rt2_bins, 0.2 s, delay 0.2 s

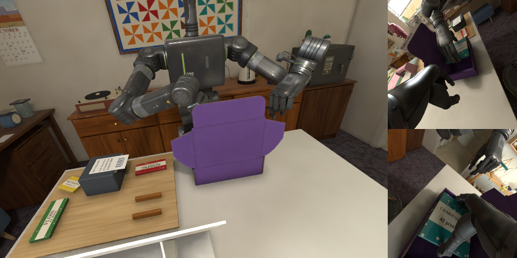R 458 0 108, 0 0 -100, 2 100 0, 96, tips 15 -23 117, 21 115 119, 4 114 121, -12 113 119, -28 105 102. L 452 211 165, 0 0 -100, -34 94 0, 14, tips 15 -27 125, 15 -67 125, 6 -43 74, -10 -40 66, -21 -39 60. Base. Camera 976 -146 458, -87 9 -49, 16 98 -10

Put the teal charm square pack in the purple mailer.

0 128 128 128 128 128 128 0 128 127 128 128 128 128 128 128 128 128 127 128 128 128 128 128 128 128 128 128 128 220 128 128 128 128 128 128 128 128 128 128 128 128 128 128 128 128 128 128
